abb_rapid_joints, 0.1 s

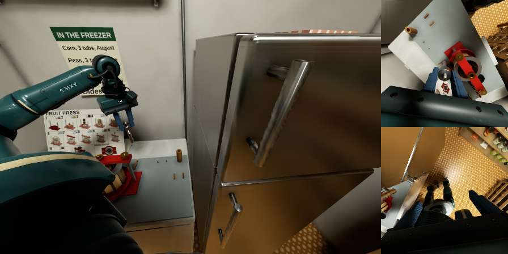R joints 150 45 -99 108 -38 108 -106, 282 -176 516, 0 1 -100, -9 -100 -1, 110. L joints 82 98 -61 110 -81 108 94, 308 488 316, 1 0 -100, -98 18 -1, 29. Torso joints 487. Base. Head 34 34. Camera 103 50 585, 69 47 -55, 56 -83 0
T_ROB_R: MoveAbsJ [150.2,44.8,-98.6,107.7,-37.7,108.2,-106.0], vmax, fine, tool0;
T_ROB_R: g_MoveTo 110.0;
T_ROB_L: MoveAbsJ [81.9,98.0,-61.5,110.5,-81.5,108.1,93.9], vmax, fine, tool0;
T_ROB_L: g_MoveTo 28.8;
Set_torso [487.4];
Set_base [0.0,0.0,0.0];
Set_head [34.1,33.6];

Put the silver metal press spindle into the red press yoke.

T_ROB_R: MoveAbsJ [150.1,44.9,-98.7,107.9,-37.8,108.1,-106.0], vmax, fine, tool0;
T_ROB_L: MoveAbsJ [82.8,106.0,-62.0,112.0,-79.7,108.4,110.0], vmax, fine, tool0;
T_ROB_L: g_MoveTo 0.0;
Set_torso [488.3];
Set_base [0.0,-0.1,0.0];
Set_head [34.0,33.6];
